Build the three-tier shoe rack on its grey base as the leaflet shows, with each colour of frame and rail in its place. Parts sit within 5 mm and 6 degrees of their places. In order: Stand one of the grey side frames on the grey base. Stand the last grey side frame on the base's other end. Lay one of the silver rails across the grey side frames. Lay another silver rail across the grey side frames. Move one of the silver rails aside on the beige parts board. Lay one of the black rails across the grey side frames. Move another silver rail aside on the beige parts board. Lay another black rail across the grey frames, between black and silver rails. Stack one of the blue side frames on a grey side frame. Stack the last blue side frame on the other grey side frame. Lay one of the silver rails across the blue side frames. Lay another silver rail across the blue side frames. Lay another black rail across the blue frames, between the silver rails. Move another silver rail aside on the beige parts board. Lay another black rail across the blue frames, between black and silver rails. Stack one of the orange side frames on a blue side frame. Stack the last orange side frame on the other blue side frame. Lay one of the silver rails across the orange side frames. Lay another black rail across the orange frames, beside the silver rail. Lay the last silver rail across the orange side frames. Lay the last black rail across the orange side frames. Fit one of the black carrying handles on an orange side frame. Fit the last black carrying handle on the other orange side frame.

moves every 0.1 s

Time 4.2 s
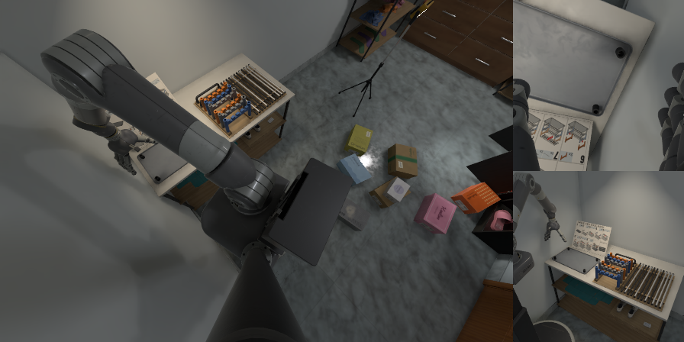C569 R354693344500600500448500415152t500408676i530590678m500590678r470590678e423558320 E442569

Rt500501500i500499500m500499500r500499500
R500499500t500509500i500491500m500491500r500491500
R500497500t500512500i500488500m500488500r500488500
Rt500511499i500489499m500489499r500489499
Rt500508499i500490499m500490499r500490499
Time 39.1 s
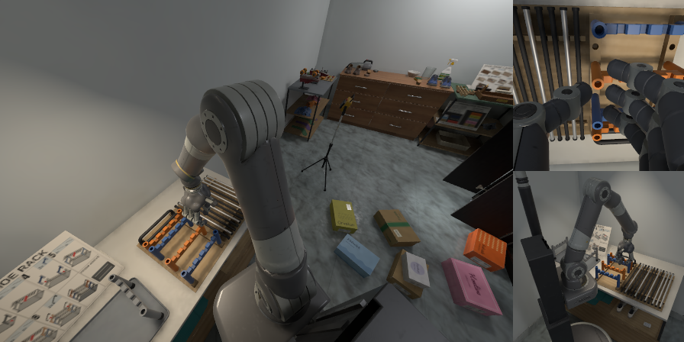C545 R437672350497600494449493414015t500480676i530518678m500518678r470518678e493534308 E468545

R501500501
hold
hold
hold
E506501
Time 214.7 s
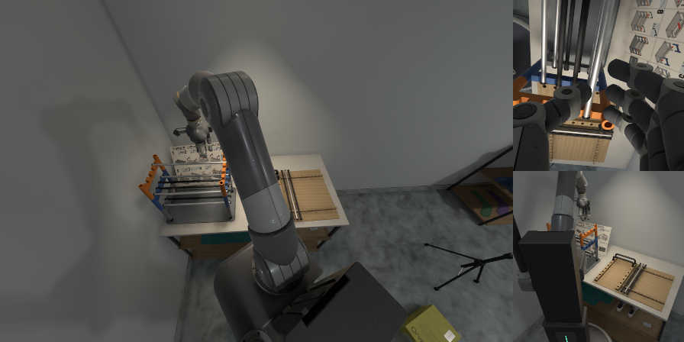C551 R433654408498600504478496597015t500480676i530518678m500518678r470518678e485545331 E465550

R554503503502489500500
R555506503502489500500
R554509503502488501500
R553513503502487501500
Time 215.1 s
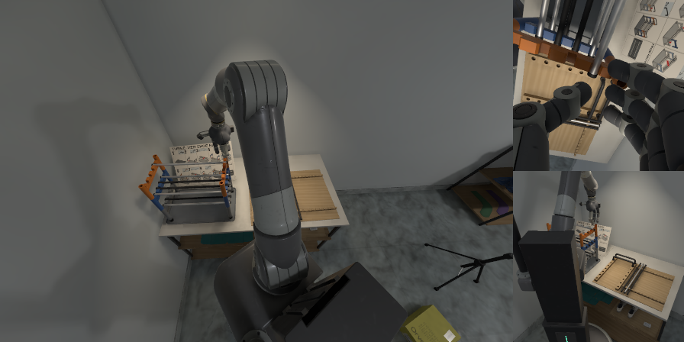C551 R457656410496600507461492592015t500480676i530518678m500518678r470518678e498539328 E465550

R553517502502487500500
R551521503502487501500
R548526503502486502500
R546531502503485501500
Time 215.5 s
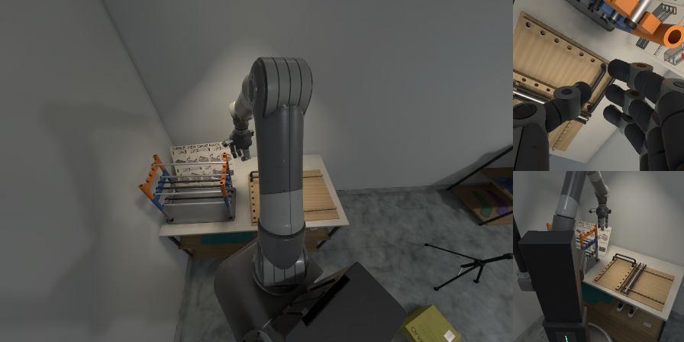C551 R480666411492599509443488581015t500480676i530518678m500518678r470518678e509539329 E465550

R544534502503485501500
R541536502503485502500
R541538502502485502500
R541538502502485503500
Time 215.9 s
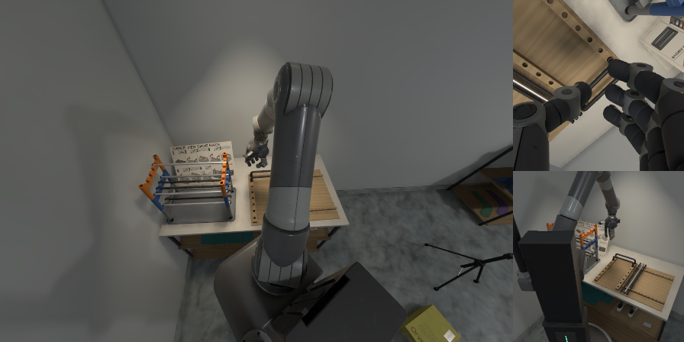C551 R496680412488599511428484567015t500480676i530518678m500518678r470518678e522544337 E465550

R540538503502486503500
R540537502503486502500
R540537502502486502500
R540538502502486503500
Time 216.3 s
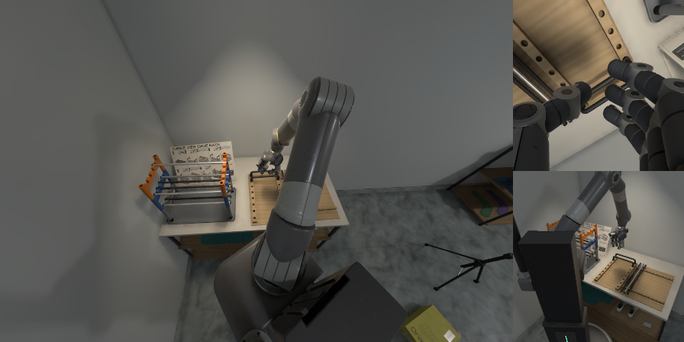C551 R516698413482598509414479547015t500480676i530518678m500518678r470518678e539555344 E465550

R541538503502486503500
R541538502502487503500
R540538502501487502500
R540538502501487502500
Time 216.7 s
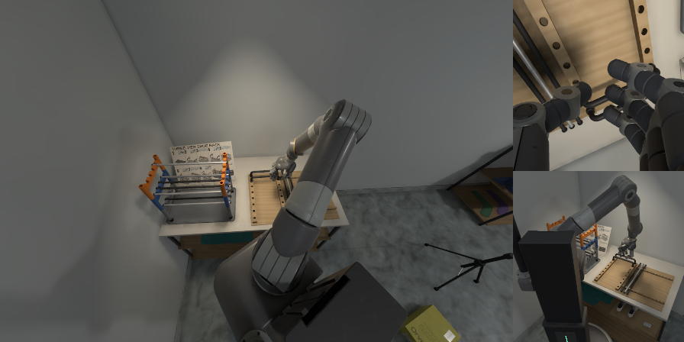C551 R534716415475597506407475527015t500480676i530518678m500518678r470518678e558572348 E465550

R540537503501487503500
R540538502501487503500
R540538502501487502500
R539537503501487502500
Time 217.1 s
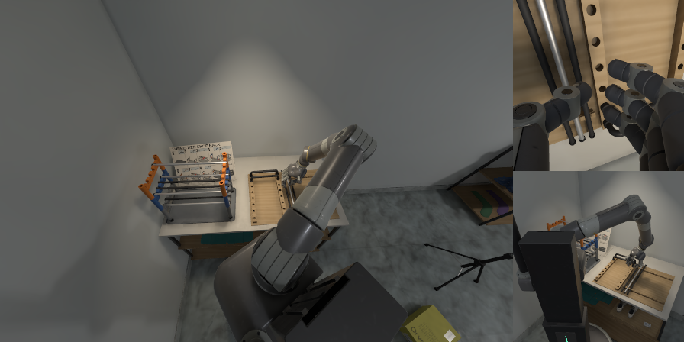C551 R551732416470595502405470507015t500480676i530518678m500518678r470518678e572593349 E465550

R537535503501488502500
R530529502501490502500
R521520501501493501500
R511510500
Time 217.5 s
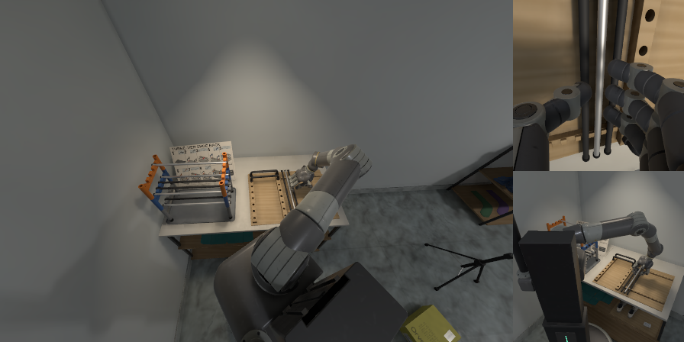C551 R564745417467594497406467492015t500480676i530518678m500518678r470518678e577610349 E465550

R504503500500499499500
hold
hold
R499507501
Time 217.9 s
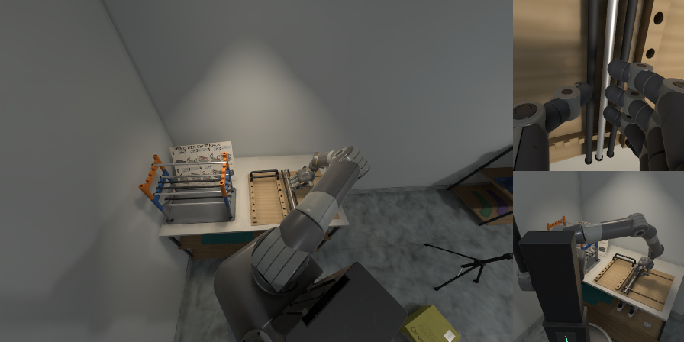C551 R565746417467594497406467491015t500480676i530518678m500518678r470518678e578611349 E465550

R498514501
R498517500
R499516500
R499515500
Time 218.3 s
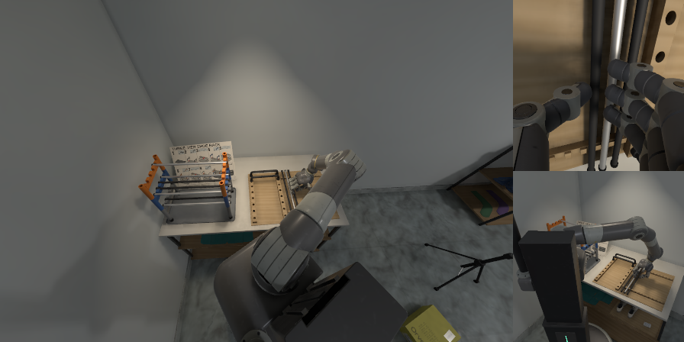C551 R565753417467594497406467491015t500480676i530518678m500518678r470518678e577617350 E465550

R499514500t500504500i500496500m500496500r500497500
R500510500t500505500i500495500m500495500r500496500
R500506499t500505500i500496500m500495500r500496500
Rt500501500i500501500m500500501r500501501
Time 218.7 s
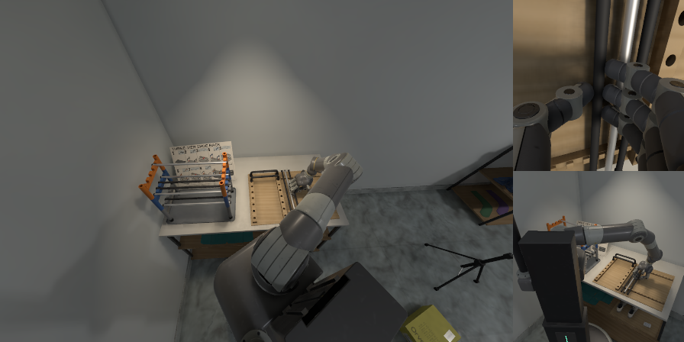C551 R565756417467594497406467491009t500482676i530515678m500515678r470515678e576621351 E465550

Rt500505498i500498499m500497499r500499499
Rt500510495i500495498m500495497r500496498
Rt500514493i500493497m500492496r500493497
R499501499t500513494m500492497
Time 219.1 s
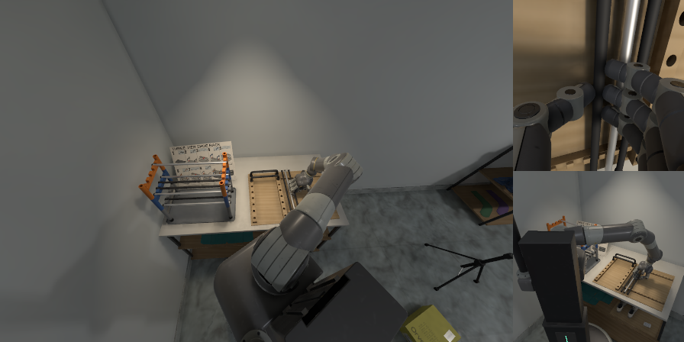C551 R565757417467594497406467491007t500484675i530515677m500514677r470515677e576621351 E465550

R499491499i500493498
R499478499
R498463500
R494455499500501500500
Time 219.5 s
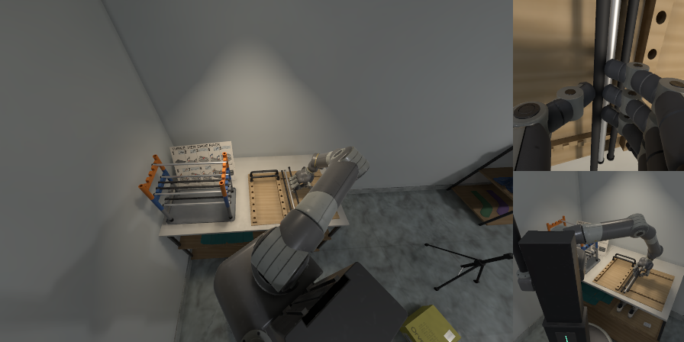C551 R565748417468595497406468491007t500484675i530514678m500514678r470515677e577612349 E465550

R487452499500503500500
R480452498499505499500
R474453497499506499500
R470454496499506499500
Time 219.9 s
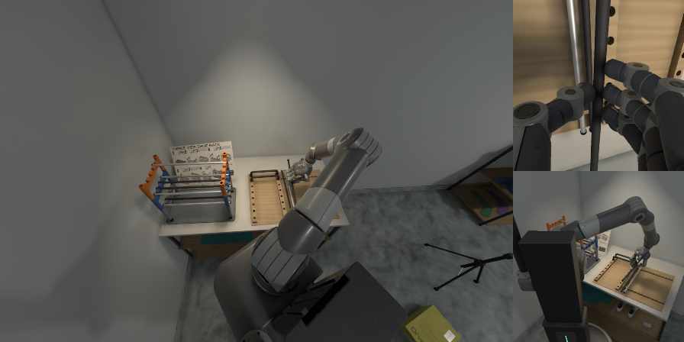C551 R555724416469595500405469499007t500484675i530514678m500514678r470515677e574591346 E465550

R469456496499507499500e487458490
R468457497500507499500e484460490
R467458496500507499500
R466458496499507499500
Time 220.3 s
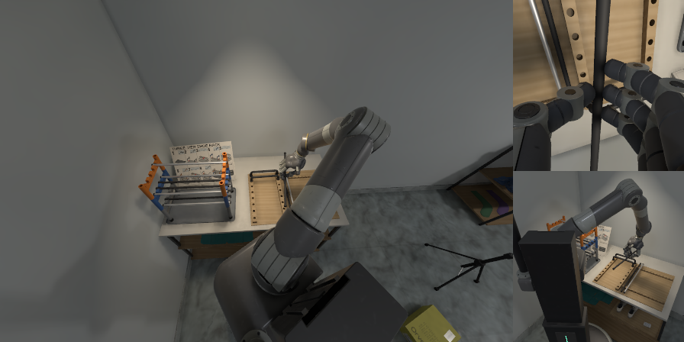C551 R541705414472596504405472510007t500484675i530514678m500514678r470515677e566572342 E465550

R465459496499508499500
R465460496499508500500
R465460496499508499500
R464460496499508499500
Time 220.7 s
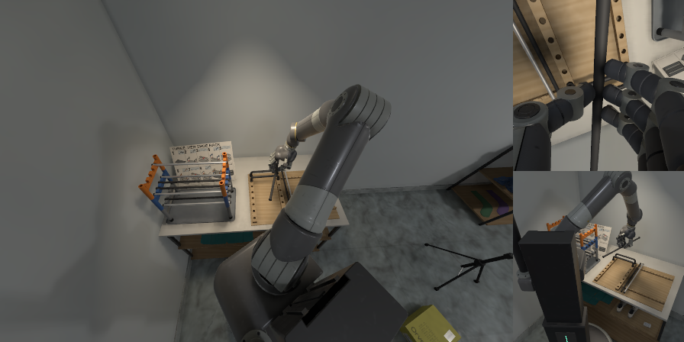C551 R525687412475596507406474522007t500484675i530514678m500514678r470515677e554556336 E465550

R462461496499508499500
R462462496499509499500
R461463495499509498500
R460465495499510498500
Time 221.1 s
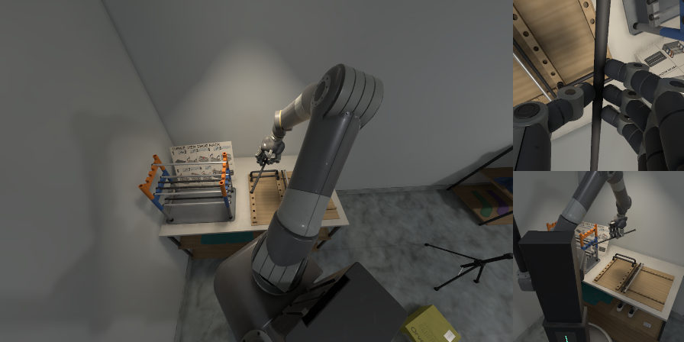C551 R508671410479597509410477536007t500484675i530514678m500514678r470515677e540543329 E465550

R458467495498511498500
R457469495498512498500
R454474495498513498500
R451479495498515498500
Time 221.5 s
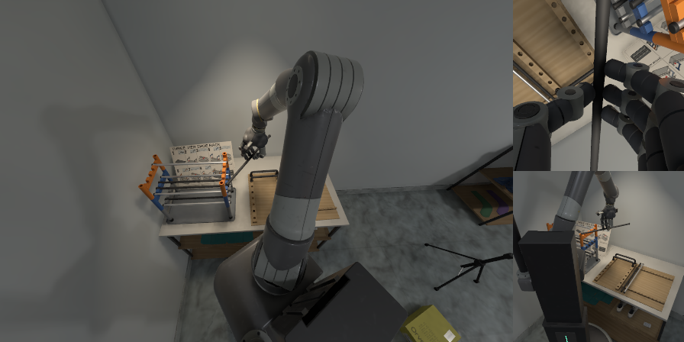C551 R489658408484598511418481554007t500484675i530514678m500514678r470515677e525535323 E465550

R449486495498516498500
R447492495498517498500
R447496494497518497500
R446498494497518497500
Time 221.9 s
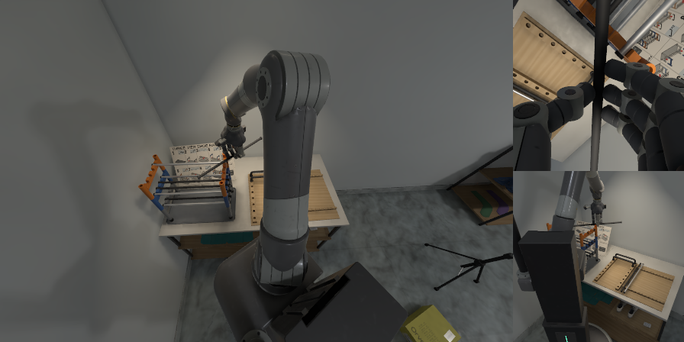C551 R469655406490599511432485572007t500484675i530514678m500514678r470515677e512535322 E465550

R446500494497518498500
R446501495497518499500
R447501495497518499500
R447502494497517498500e472514514
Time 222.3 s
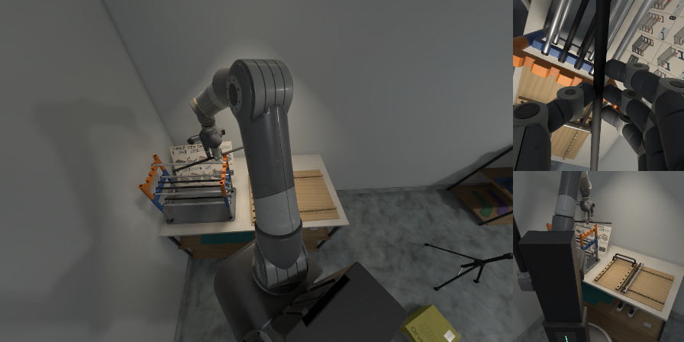C551 R445655403495600508454491588007t500484675i530514678m500514678r470515677e498539327 E465550

R446503494497517499500t500512496i500492497
R447504495497518499500
R448503495497517499500
R451503495497516500500
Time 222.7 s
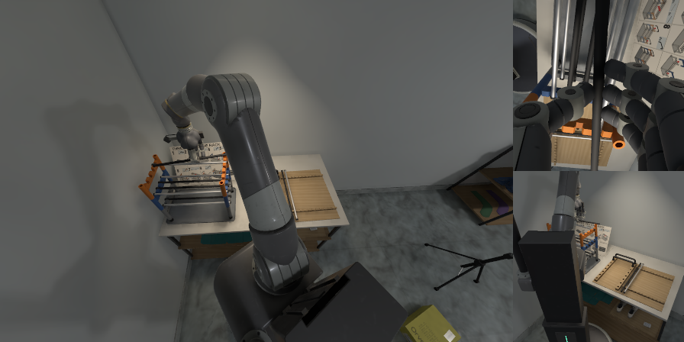C551 R422657400500600503479497598007t500484676i530514678m500514678r470515677e484547333 E465550

R461503496498513500500
R473503497499509500500
R486501498499505501500
hold
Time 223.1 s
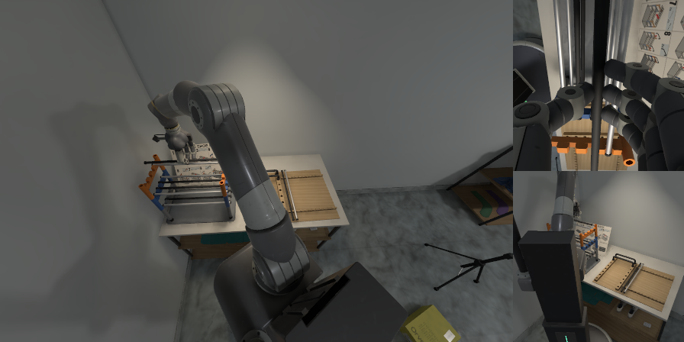C551 R409658399500600500494500600007t500484676i530514678m500514678r470515677e476552336 E465550

hold
hold
R499510498
R499521495
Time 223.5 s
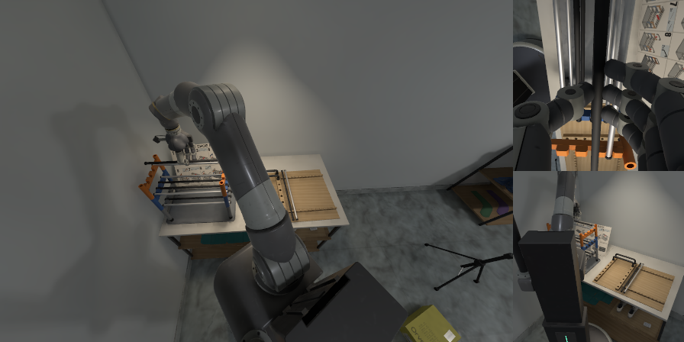C551 R409661398500600500494500600007t500484676i530514678m500514678r470515677e476553336 E465550

R500525495
R500522498
R501520499
R501517499
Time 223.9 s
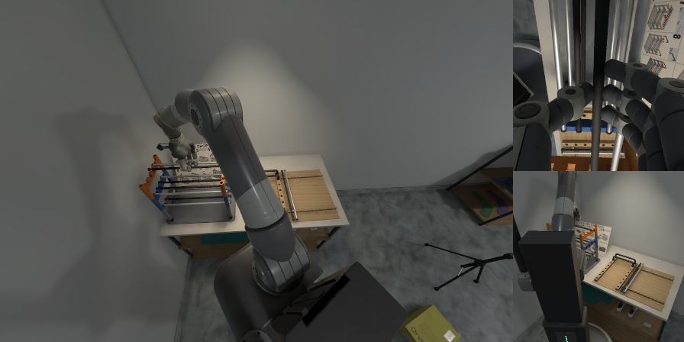C551 R409671397500600500494500600007t500484676i530514678m500514678r470514677e474555338 E465550

R500510500
hold
R500499500
hold
Rt500509496i500494498m500494498r500496499
